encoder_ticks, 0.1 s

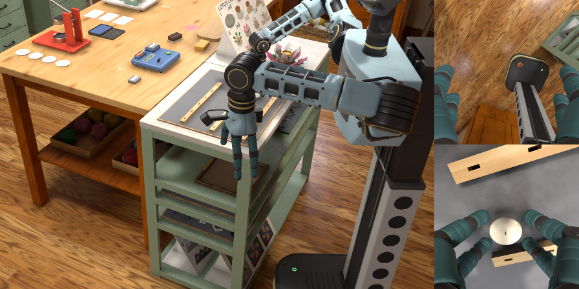R joints 24 102 -54 116 -93 59 149, 331 -450 888, 0 0 -100, 65 76 0, 37, tips 19 -27 131, 19 26 131, -19 27 131, -19 -26 131. L joints -15 127 26 99 -53 90 -53, 431 348 1190, 0 0 -100, 24 -97 0, 112, tips 19 66 131, 19 -66 131, -19 -66 131, -19 66 131. Torso joints 739. Base. Camera 491 1308 1918, -1 -81 -59, -100 -1 3
2325,3204,1439,3366,994,2723,3745,37,19,-27,131,19,26,131,-19,27,131,-19,-26,131,1881,3498,2340,3176,1443,3076,1443,112,19,66,131,19,-66,131,-19,-66,131,-19,66,131,739,0,0,2048

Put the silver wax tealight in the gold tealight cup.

2325,3205,1438,3367,992,2722,3747,35,19,-24,131,19,24,131,-19,24,131,-19,-24,131,1881,3498,2340,3176,1443,3076,1443,112,19,66,131,19,-66,131,-19,-66,131,-19,66,131,739,0,0,2048
